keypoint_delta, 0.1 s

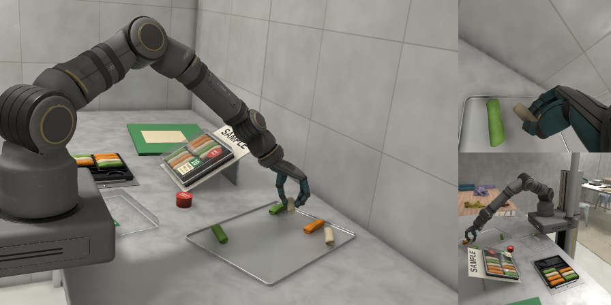R 190 457 1087, 7 100 0, 99 -7 -8, 16, tips 12 26 104, 18 54 105, 3 54 105. Base. Camera 510, 3 30 95, 100 -9 0

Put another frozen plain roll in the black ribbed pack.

R448458514516500497486502506t500504499i500497499m500499500 B500500500
